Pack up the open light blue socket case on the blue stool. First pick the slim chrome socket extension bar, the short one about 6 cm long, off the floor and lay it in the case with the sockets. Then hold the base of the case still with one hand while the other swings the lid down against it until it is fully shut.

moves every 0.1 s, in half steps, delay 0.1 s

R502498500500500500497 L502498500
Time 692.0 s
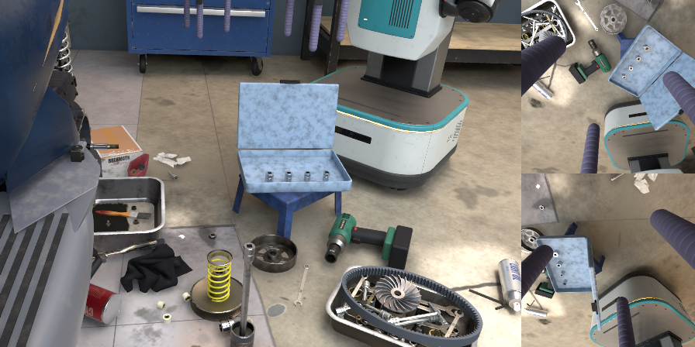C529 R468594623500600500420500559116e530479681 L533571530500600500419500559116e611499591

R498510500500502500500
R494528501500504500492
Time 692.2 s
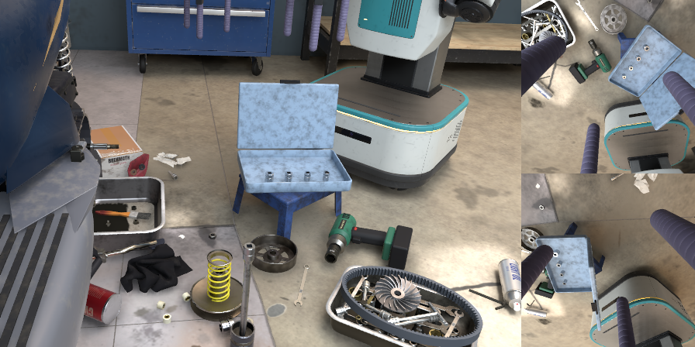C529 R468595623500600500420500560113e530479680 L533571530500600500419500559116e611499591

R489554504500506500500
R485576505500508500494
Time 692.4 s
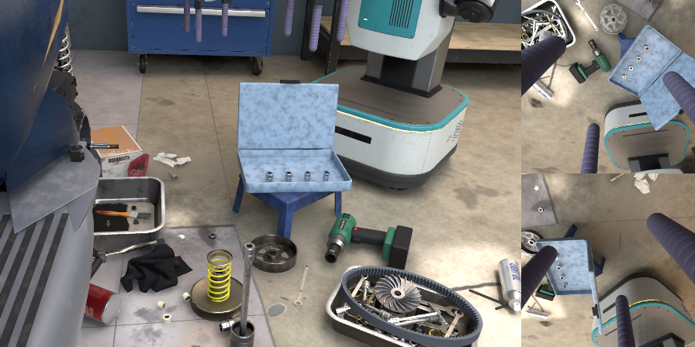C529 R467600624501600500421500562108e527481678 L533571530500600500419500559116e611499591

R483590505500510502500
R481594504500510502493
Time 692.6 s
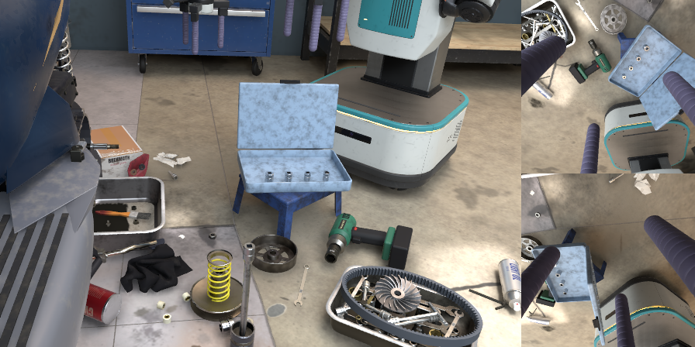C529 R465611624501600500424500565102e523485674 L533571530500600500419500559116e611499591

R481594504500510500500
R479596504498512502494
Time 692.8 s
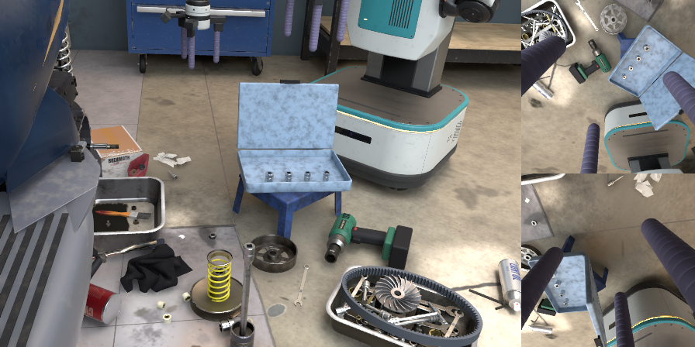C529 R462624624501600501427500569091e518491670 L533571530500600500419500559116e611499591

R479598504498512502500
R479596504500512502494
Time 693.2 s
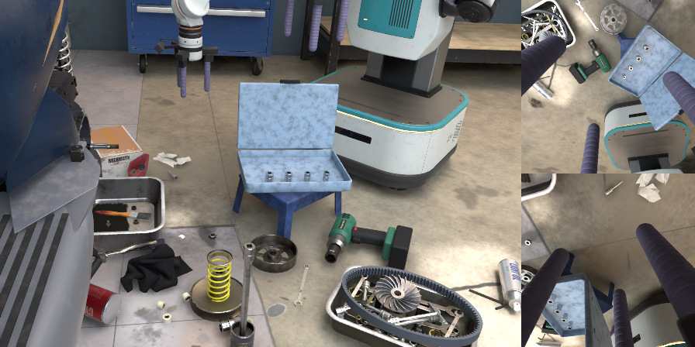C529 R457647625501600501434500575079e508504663 L533571530500600500419500559116e611499591

R479596504500510502500
R479594502498512502495
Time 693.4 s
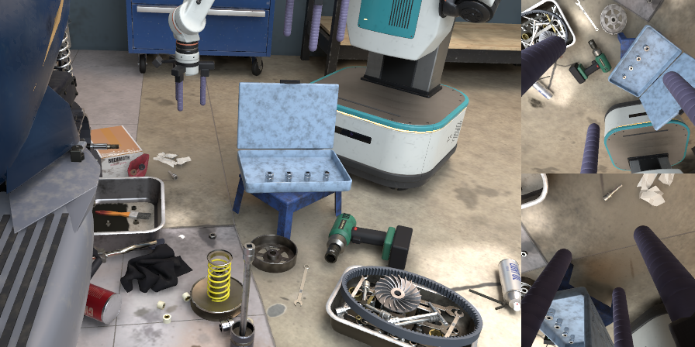C529 R455655626501600501436500577077e504513660 L533571530500600500419500559116e611499591

R481596502498512502500
R481596504500510502494
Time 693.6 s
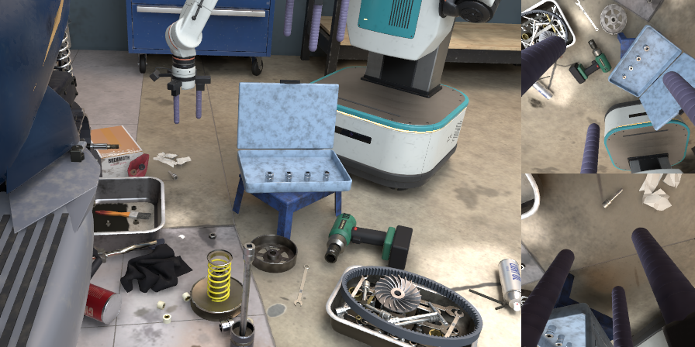C529 R452669626501600500441500580068e500522658 L533571530500600500419500559116e611499591

R481596502500508502500
R483596503498510502497
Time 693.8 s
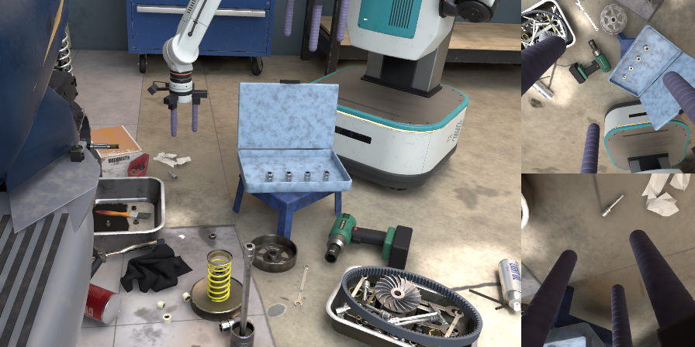C529 R451678627500600501442500582066e496531656 L533571530500600500419500559116e611499591

R485594503498508502500
R490588500500506502500
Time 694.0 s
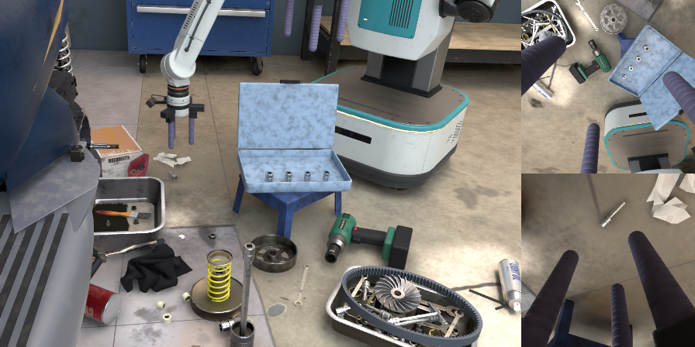C529 R449689627500600500445500584063e494541655 L533571530500600500419500559116e611499591

R494572501
R498550500
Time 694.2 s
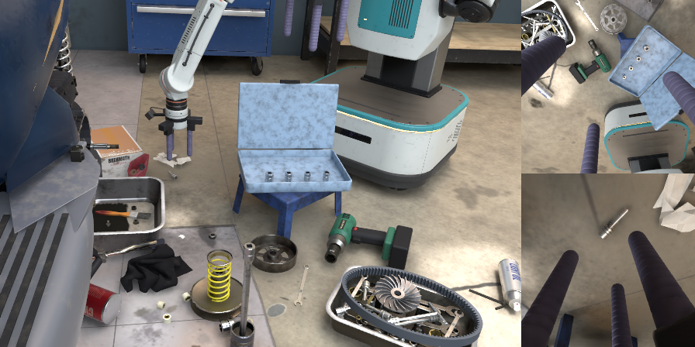C529 R448698627500600501447499585063e493550654 L533571530500600500419500559116e611499591

R498526500
R500508500
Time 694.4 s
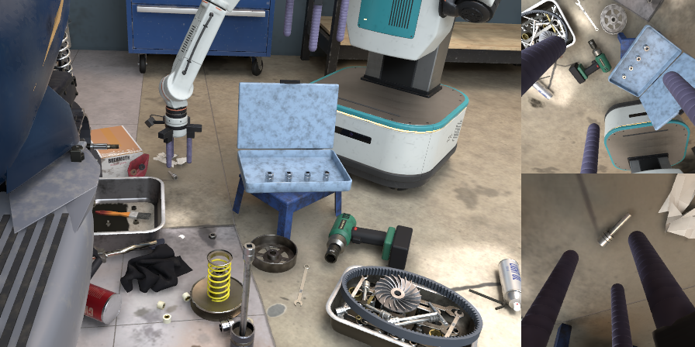C529 R448702627500600501447499585063e493554654 L533571530500600500419500559116e611499591

hold
hold
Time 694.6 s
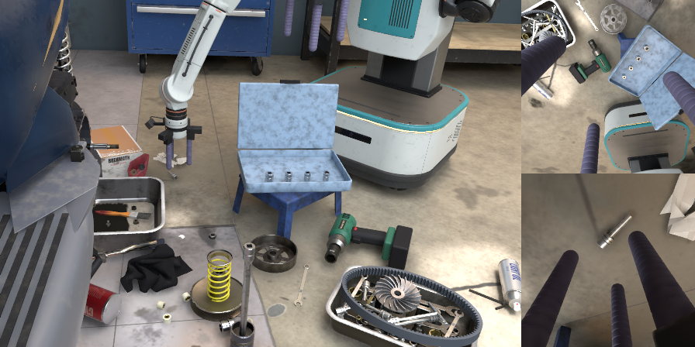C529 R448702627500600500447500584063e493554654 L533571530500600500419500559116e611499591

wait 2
R500496500
R500494500
R500494500
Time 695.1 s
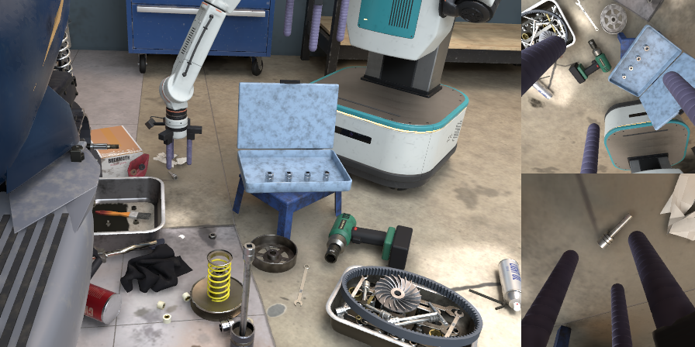C529 R448701627500600500447500584063e493553654 L533571530500600500419500559116e611499591

hold
hold
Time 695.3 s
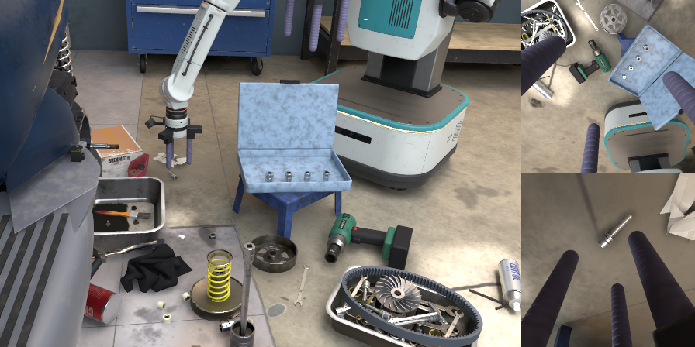C529 R448701627500600500447500584063e493553654 L533571530500600500419500559116e611499591

R496518499498502500500
R492538498498504500500
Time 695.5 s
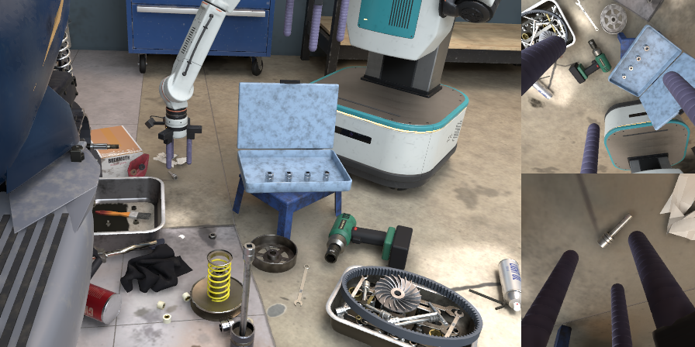C529 R448703627500600500447500585063e492555655 L533571530500600500419500559116e611499591

R494552499500504500500
R496552497500504500500
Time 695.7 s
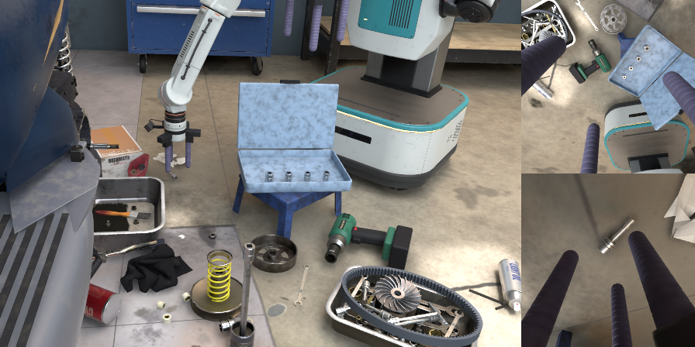C529 R447707627500600500448500586063e492562655 L533571530500600500419500559116e611499591

R498540498
R500524500
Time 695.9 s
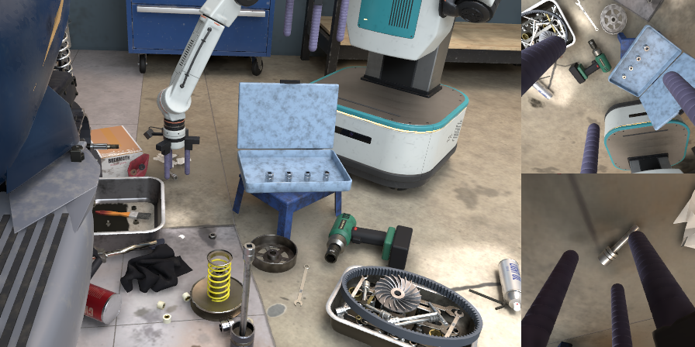C529 R447713627501600500449500586063e492567655 L533571530500600500419500559116e611499591

R500508500
R500500500
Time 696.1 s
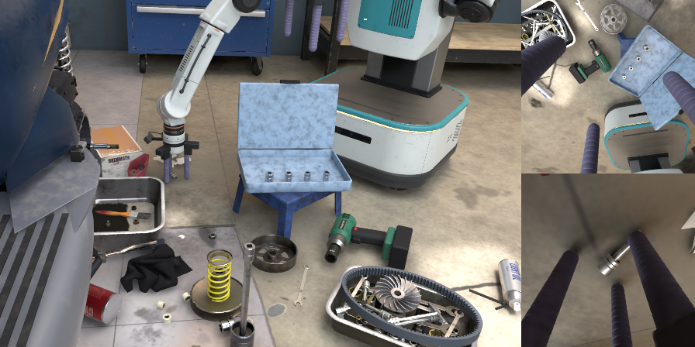C529 R447715627500600500449500586063e492569655 L533571530500600500419500559116e611499591

hold
hold
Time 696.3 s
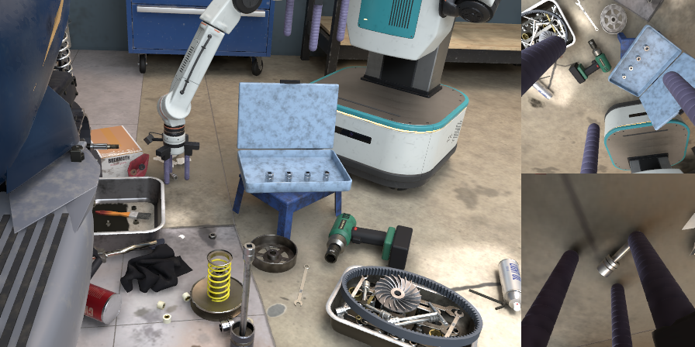C529 R447715627500600500449500586063e492569655 L533571530500600500419500559116e611499591

R500498500500500500483
R500494500500500500460
R500494500500500500460
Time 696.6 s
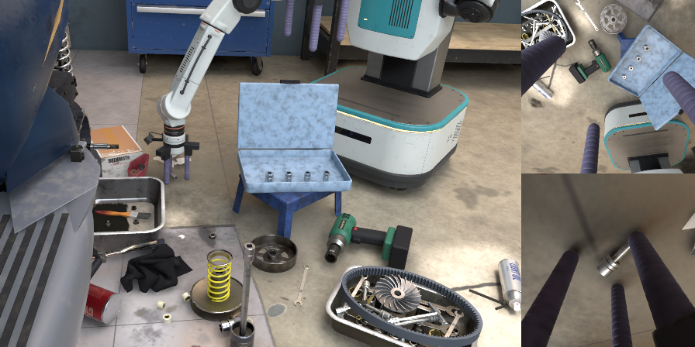C529 R447715627500600500449500586060e492569655 L533571530500600500419500559116e611499591

R500496500500500500460
R500496500500500500476
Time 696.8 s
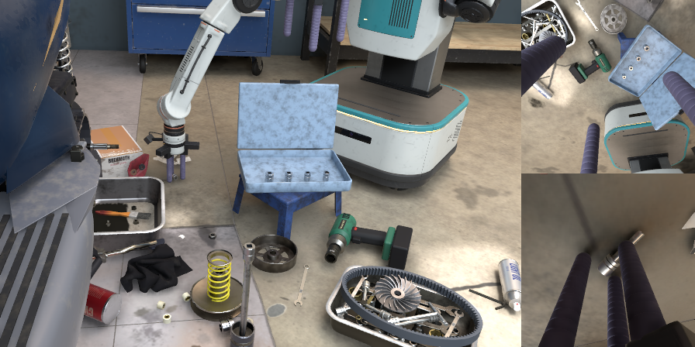C529 R447715627500600500449500586021e492569655 L533571530500600500419500559116e611499591

hold
hold
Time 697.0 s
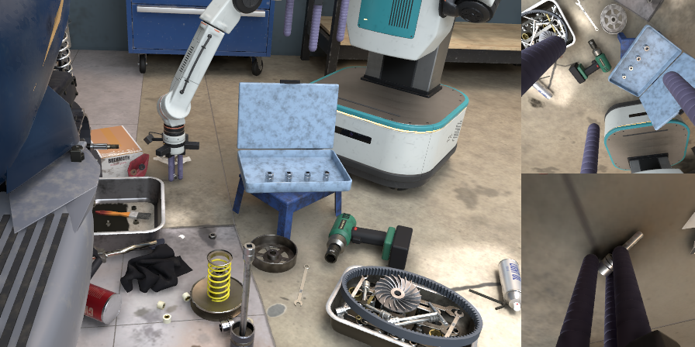C529 R447715627500600500449500586020e492568655 L533571530500600500419500559116e611499591

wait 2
R500494500
R500478500
R502458498
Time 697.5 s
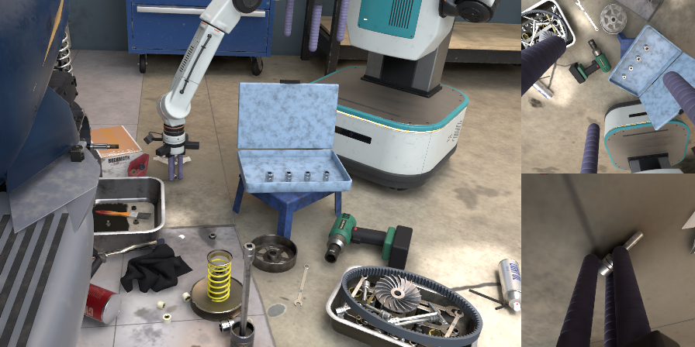C529 R447714627500600500449500586020e492567655 L533571530500600500419500559116e611499591

R510438490500496500500
R519426477500490500500
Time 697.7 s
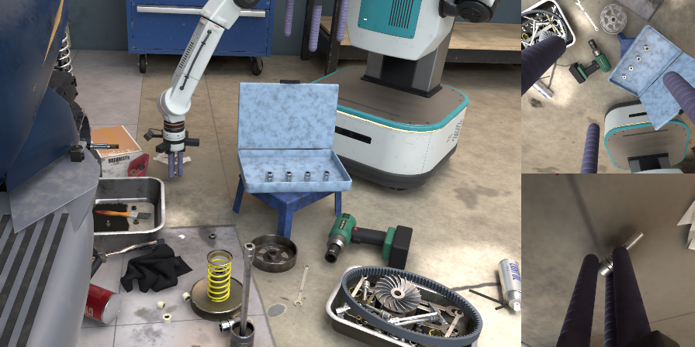C529 R447709626500600500449500586020e492560654 L533571530500600500419500559116e611499591

R530428461500478500500
R543438449500470500500
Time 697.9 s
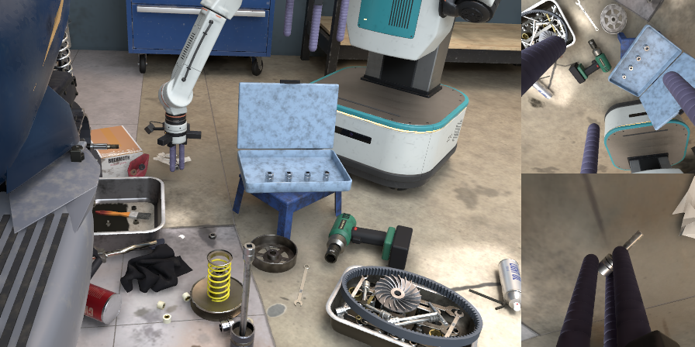C529 R450699621500600499442501581020e494552652 L533571530500600500419500559116e611499591

R549446440502466500500
R549446438502466500500
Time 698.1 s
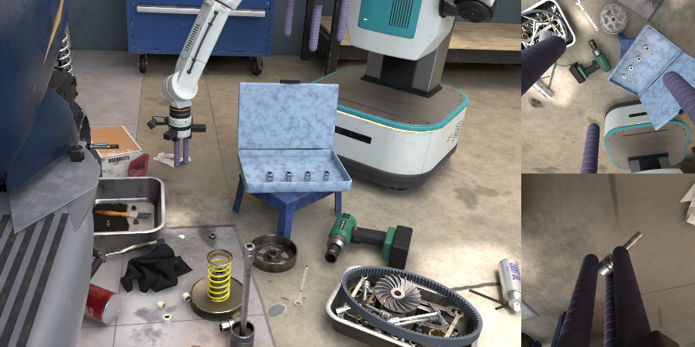C529 R454695617500600499434500575020e498546649 L533571530500600500419500559116e611499591

R551446437500466498500
R551448437500466498500
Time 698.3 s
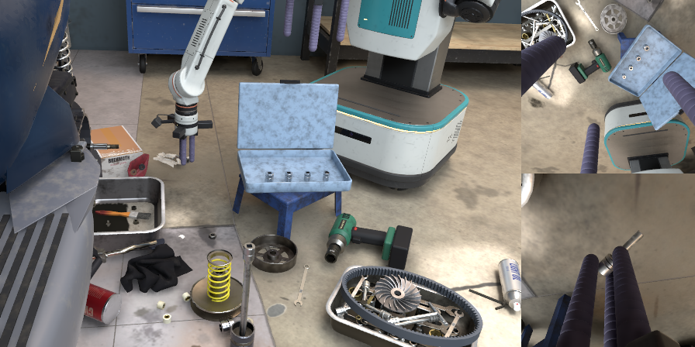C529 R461687608500600500423500563020e501542646 L533571530500600500419500559116e611499591

R551450439500468500500
R553450439500468500500
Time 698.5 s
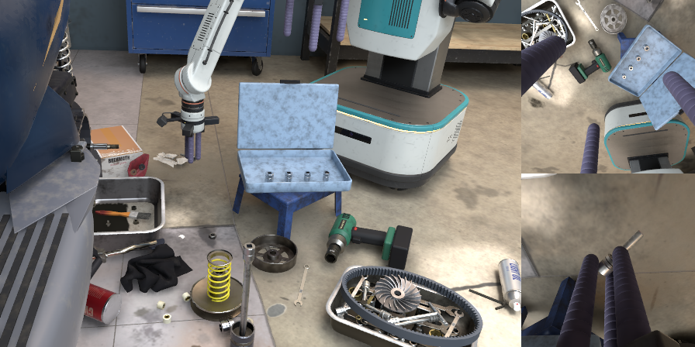C529 R466683602500600500417500555020e505538644 L533571530500600500419500559116e611499591

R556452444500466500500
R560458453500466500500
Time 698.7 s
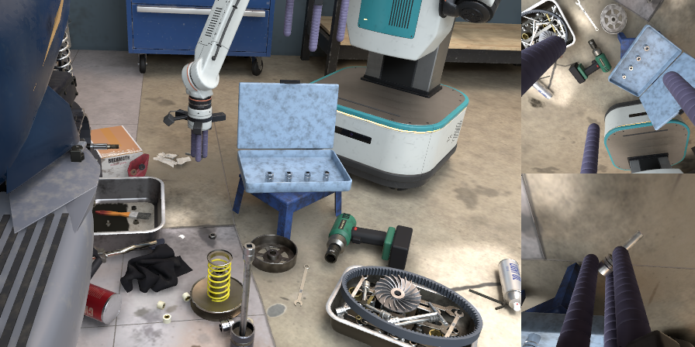C529 R473677594500600500409500541020e509534642 L533571530500600500419500559116e611499591

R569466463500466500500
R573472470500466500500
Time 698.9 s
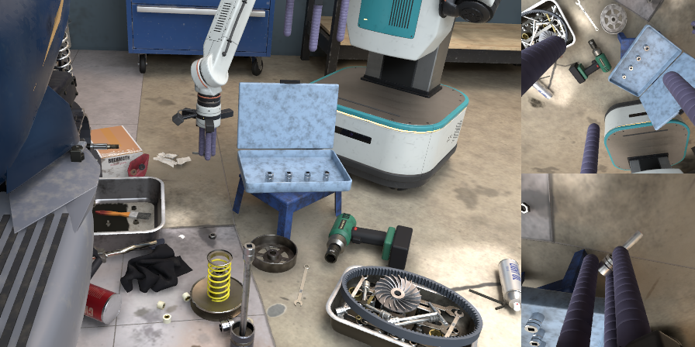C529 R481673590500600500404500529012e513530640 L533571530500600500419500559116e611499591

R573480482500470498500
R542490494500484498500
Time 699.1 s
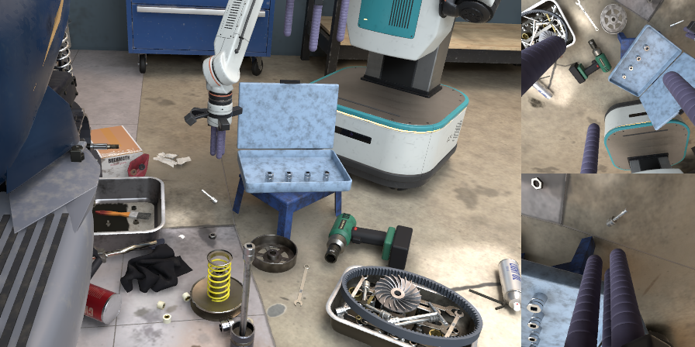C529 R487671588500600500402500519012e517527639 L533571530500600500419500559116e611499591

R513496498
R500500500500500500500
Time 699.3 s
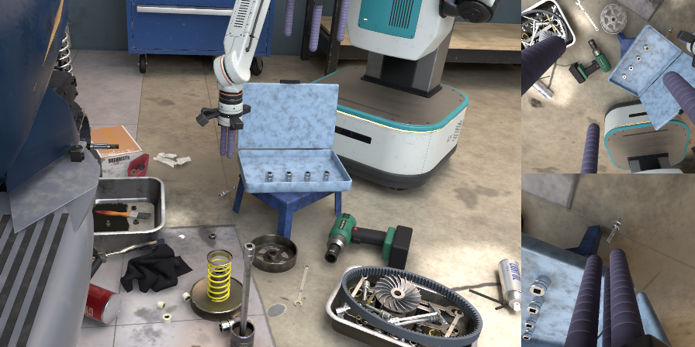C529 R490670587500600500401500515012e517527639 L533571530500600500419500559116e611499591

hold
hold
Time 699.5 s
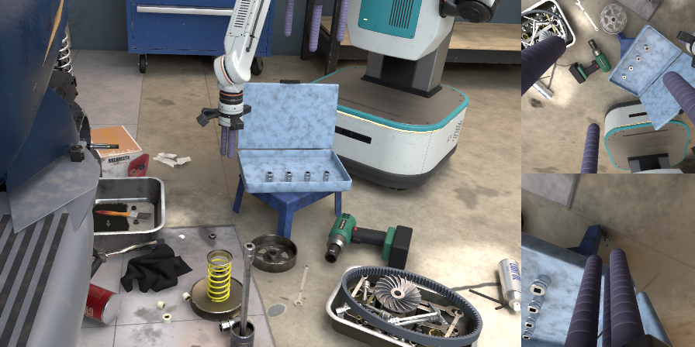C529 R490671587500600500401500515012e517527638 L533571530500600500419500559116e611499591

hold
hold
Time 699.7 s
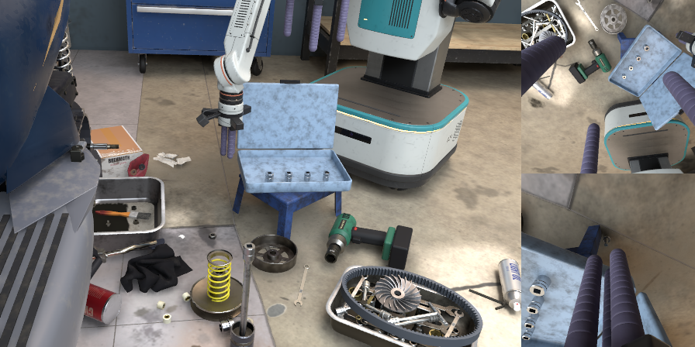C529 R490671587500600500401500515012e517527639 L533571530500600500419500559116e611499591

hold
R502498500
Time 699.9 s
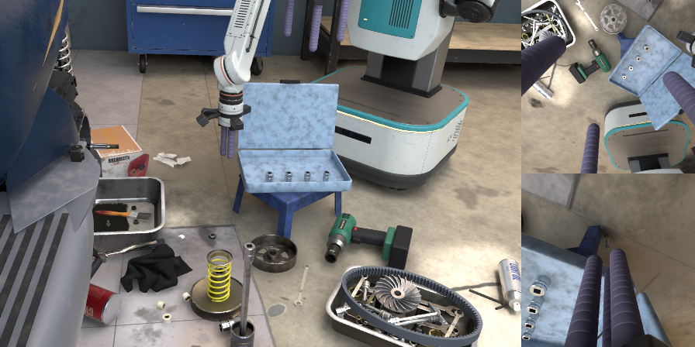C529 R490671587500600500401500515012e517527639 L533571530500600500419500559116e611499591

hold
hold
